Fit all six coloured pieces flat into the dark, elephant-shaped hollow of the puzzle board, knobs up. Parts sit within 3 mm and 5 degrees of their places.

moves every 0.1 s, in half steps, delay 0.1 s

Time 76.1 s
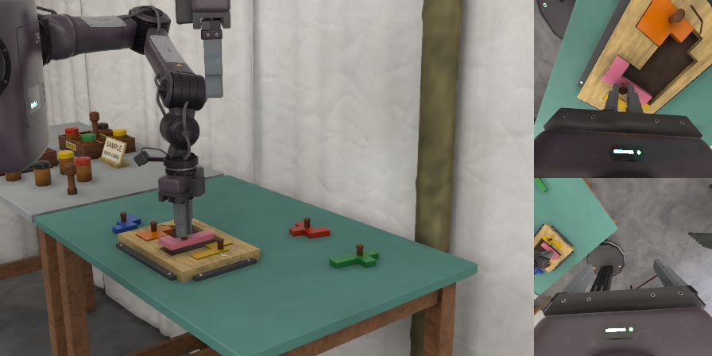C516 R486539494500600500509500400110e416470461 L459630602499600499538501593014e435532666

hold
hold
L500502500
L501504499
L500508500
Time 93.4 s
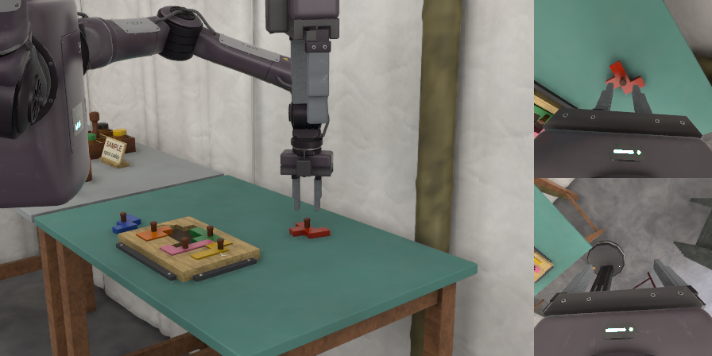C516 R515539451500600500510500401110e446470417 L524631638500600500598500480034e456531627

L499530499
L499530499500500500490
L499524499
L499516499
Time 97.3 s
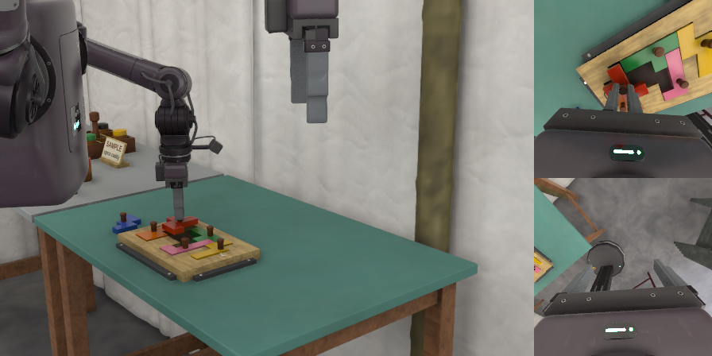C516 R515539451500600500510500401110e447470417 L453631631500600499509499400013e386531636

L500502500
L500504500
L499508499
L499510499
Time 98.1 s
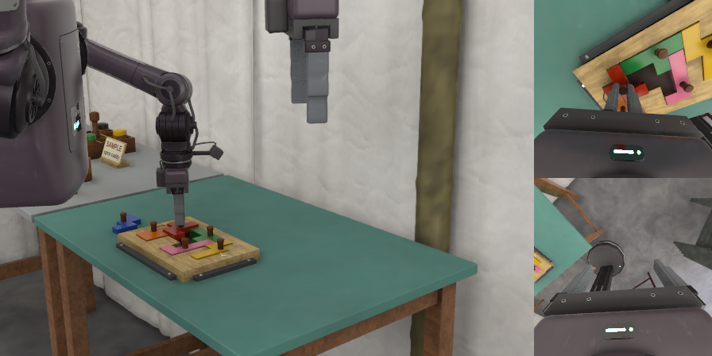C516 R515539451500600500510500401110e447470417 L454635631500600499510499400013e389531637

hold
hold
hold
hold
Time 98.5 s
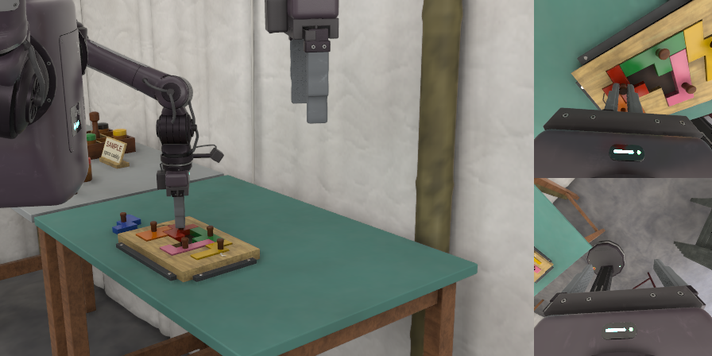C516 R515539451500600500510500401110e447470417 L454636631500600499509499400014e389531637

hold
hold
hold
L499490499
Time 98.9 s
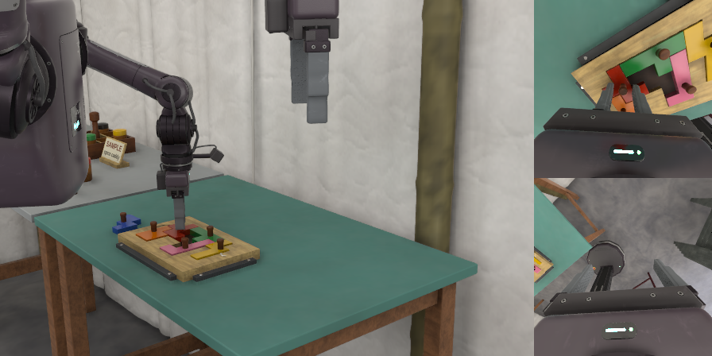C516 R515539451500600500510500401110e447470417 L454636631500600499509499400033e389531637

L499480499
L496466498
L493456501
L477464510
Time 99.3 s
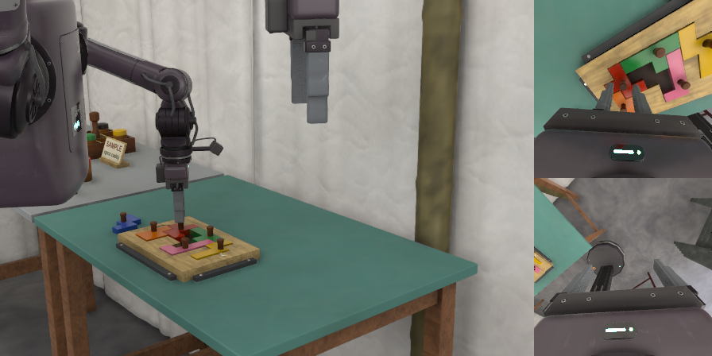C516 R515539451500600500510500401110e447470417 L453629631500600499509499400033e386530636

L458478522
L433490540e442496472
L413496553e425492460
L400500559e428486454
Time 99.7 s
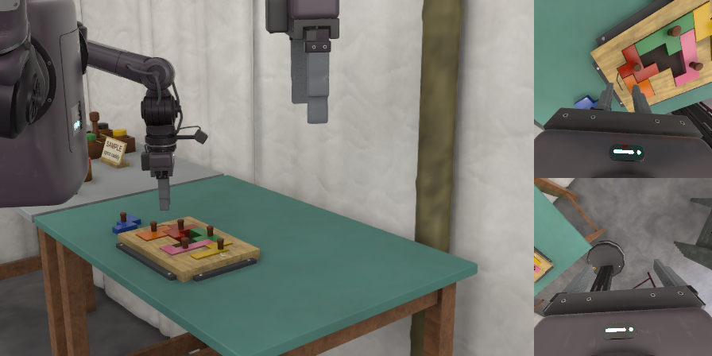C516 R515539451500600500510500401110e447469417 L440626640500600499509499400033e373529629

L398500561e437482455
L411500554e452482463
L427502542e470486473
L452508528503500500500e482494484
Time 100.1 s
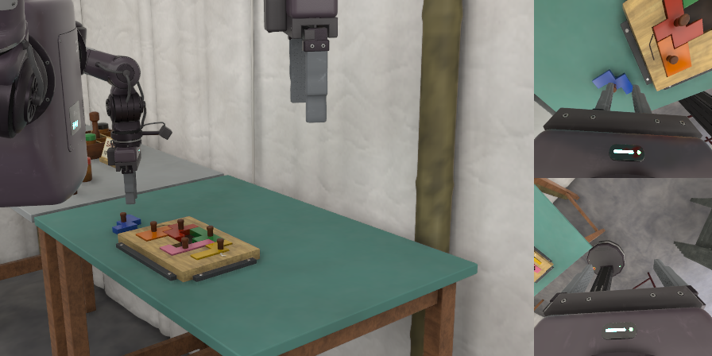C516 R515539451500600500510500401110e447470417 L422627651500600499509499400033e363526622

L475514515
L491512505
L497508500
L500502497500500500500
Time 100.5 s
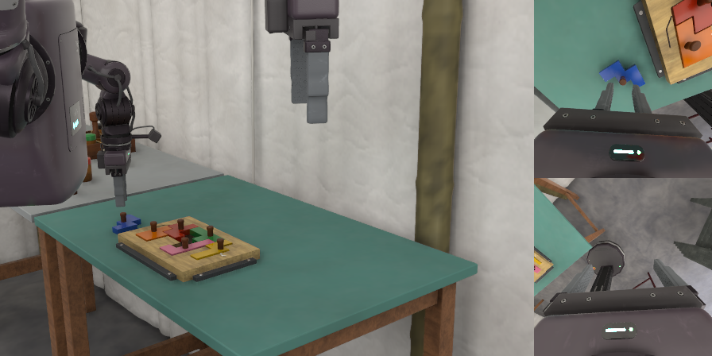C516 R515539451500600500510500401110e447470417 L417630654500600500509500400033e361525620

hold
hold
L499510499
L499524499
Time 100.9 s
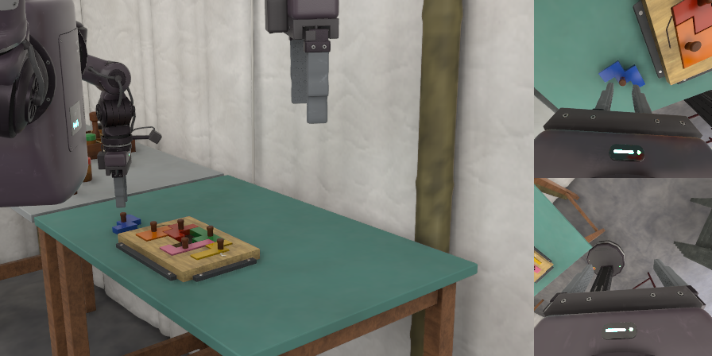C516 R515539451500600500510500401110e447470417 L417630654500600500509500400033e361525620

L499530499
L499530499500500500490
L499524499e505512506
L497516497
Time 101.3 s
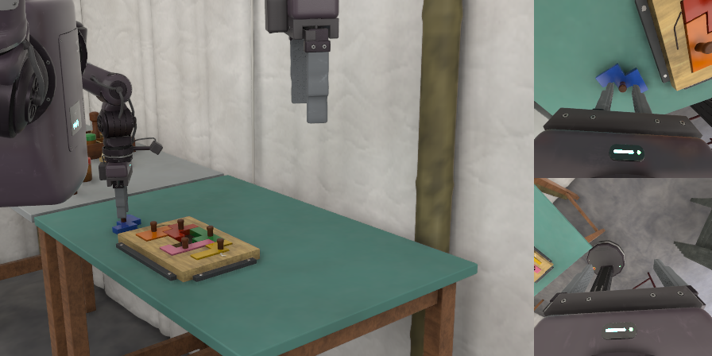C516 R515539451500600500510500401110e447470417 L417637654500600500508500400033e364527623

L497508497
hold
hold
L500498497500500500477
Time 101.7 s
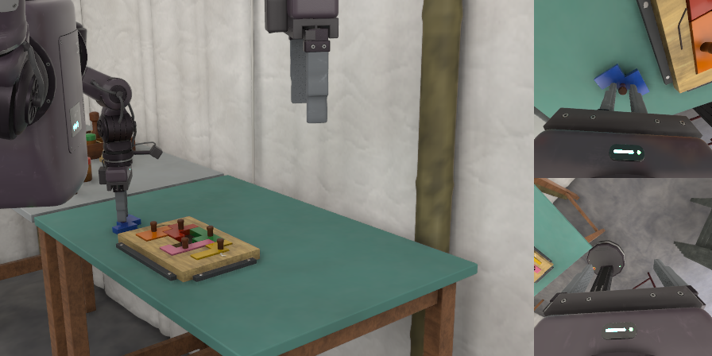C516 R515539451500600500510500401110e447470417 L417639654500600500509500400023e364528623

hold
hold
L499498499
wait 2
L499492499
L499482499
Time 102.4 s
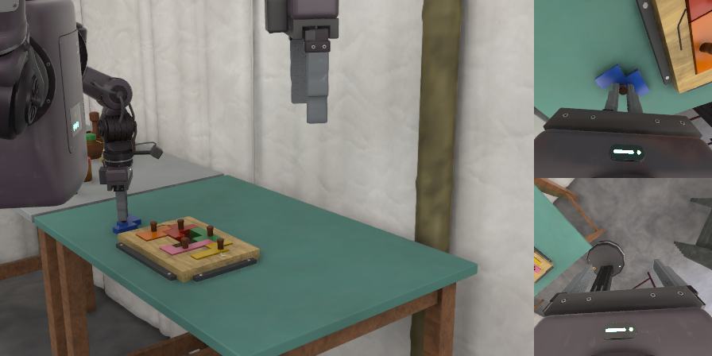C516 R515539451500600500510500401110e447470417 L417639654500600500509500400013e364528623

L497462497
L497444494
L508438488e484492485
L521444478500502500500e495496494
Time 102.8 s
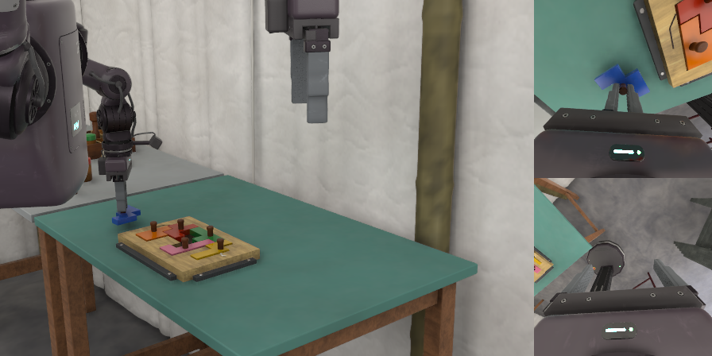C516 R515539451500600500510500401110e447470417 L417631653500600500509500400013e362525621

L540464461e505502506
L559484440500502500500e526500522
L577494427500504500500e545490537
L584498417500504500500
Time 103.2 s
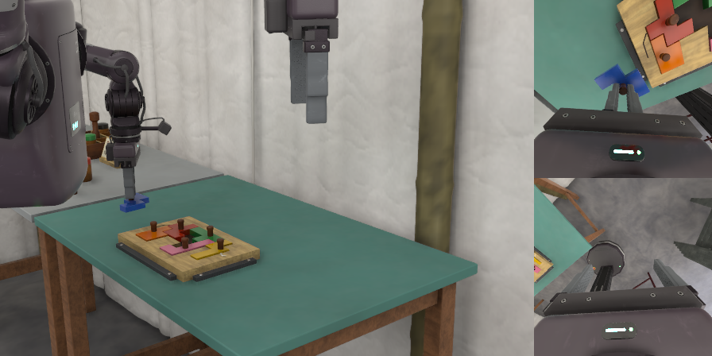C516 R515539451500600500510500401110e447470417 L426623645500600500507500400013e363525622

L586500413500504500500
L584498414499504499500
L576498423499504499500
L564500433500504500500
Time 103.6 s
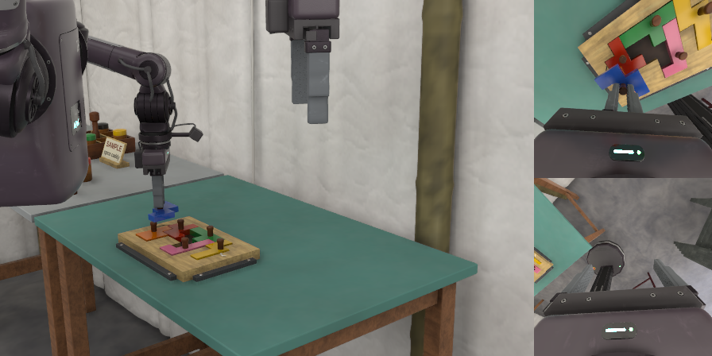C516 R515539451500600500510500401110e447469417 L445623627500600500504500400013e378526632

L544508454
L525516471
L510526488
L500532497
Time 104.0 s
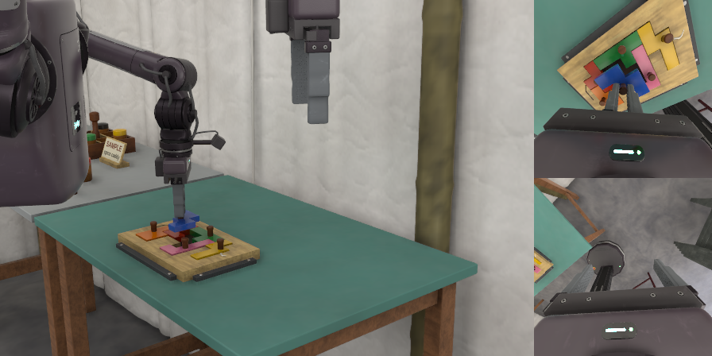C516 R515539451500600500510500401110e447469417 L456626616499600500502500400013e393529638

L497524500
L499512499
L499504499
hold
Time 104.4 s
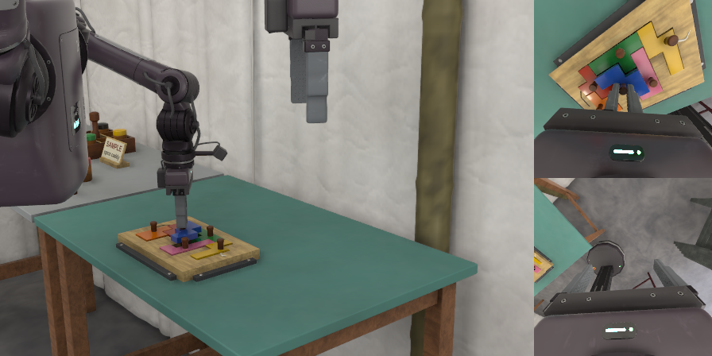C516 R515539451500600500510500401110e447469417 L456631616500600500503500400013e394529639

hold
hold
L499502499500502500500
L499504499500504500500
L497508500
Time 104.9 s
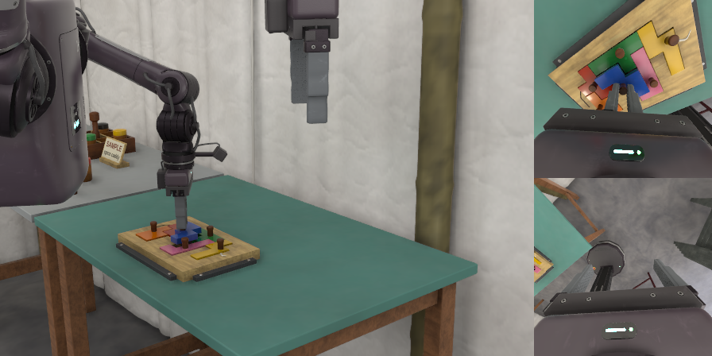C516 R515539451500600500510500401110e447469417 L456631616500600500502500400013e394529639

L497510500e504506502
L497512497e504508502
L497512497
L499510499
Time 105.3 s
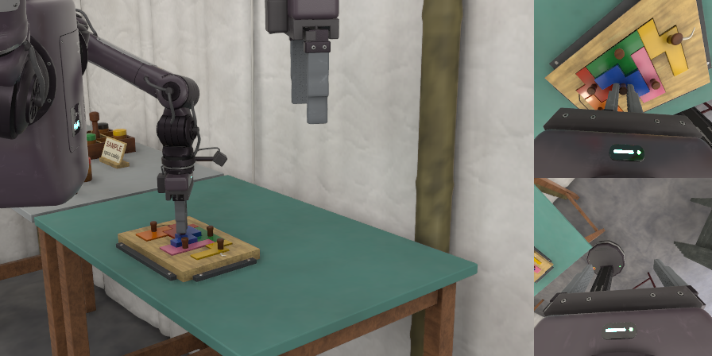C516 R515539451500600500510500401110e447470417 L456634616499600500501500400013e395530639

L499508499500500500521
hold
hold
hold
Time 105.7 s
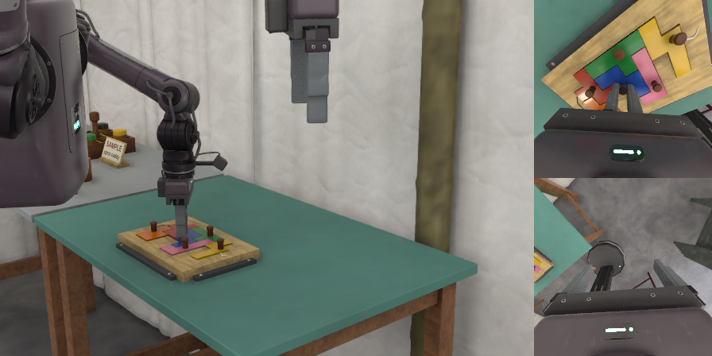C516 R515539451500600500510500401110e447470417 L456636617499600500501500400013e396530639

hold
hold
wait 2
L499492499
L499478499
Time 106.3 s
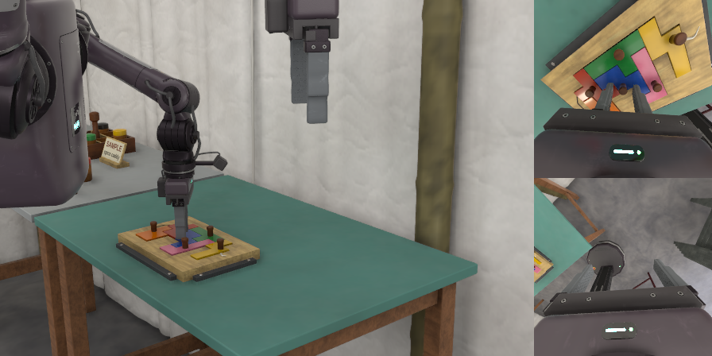C516 R515539451500600500510500401110e447470417 L456635617499600500501500400034e396530639

L497452497
L497428497
L497418497
L499420499
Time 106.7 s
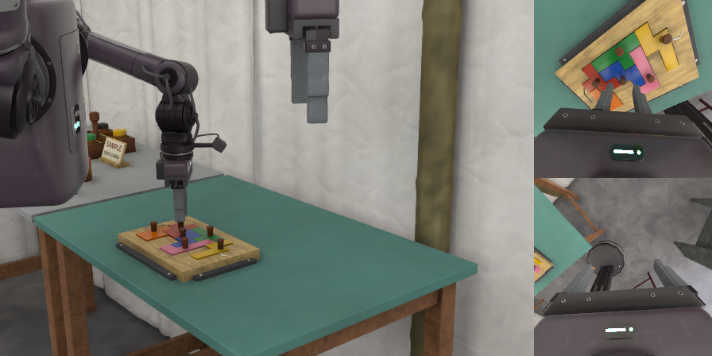C516 R515539451500600500510500401110e447470417 L456624616500600500501500400034e392529638

L499444499
L499470499e500490500
L499488499
hold
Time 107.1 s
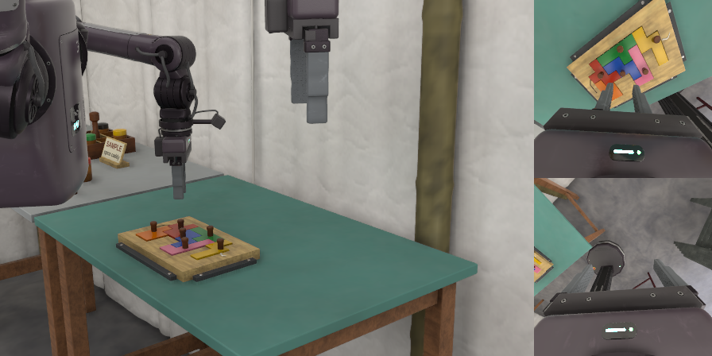C516 R515539451500600500510500401110e447470417 L456613616500600500501500400034e388527637

hold
hold
hold
hold
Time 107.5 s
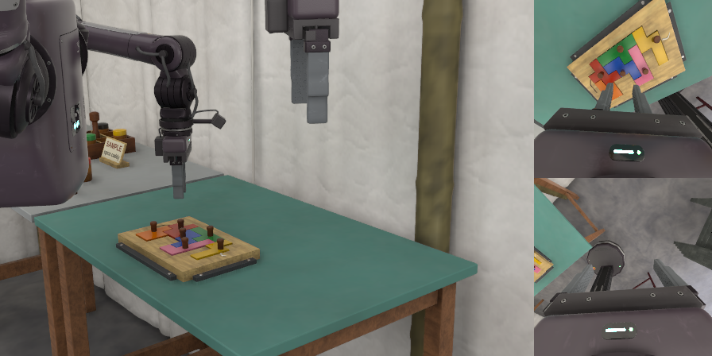C516 R515539451500600500510500401110e447470417 L456613616499600500501500400034e389527637

hold
hold
hold
hold
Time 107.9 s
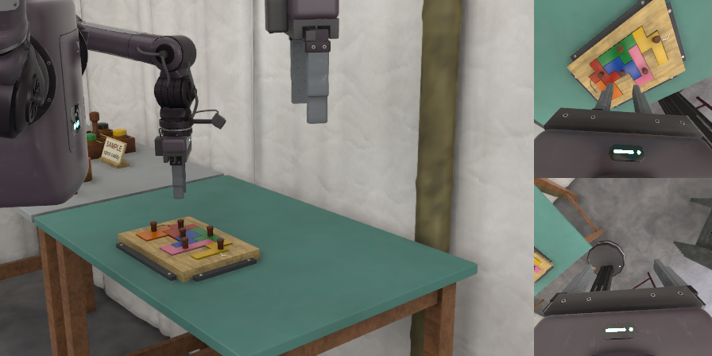C516 R515539451500600500510500401110e447470417 L456613616499600500501500400034e389527637

done
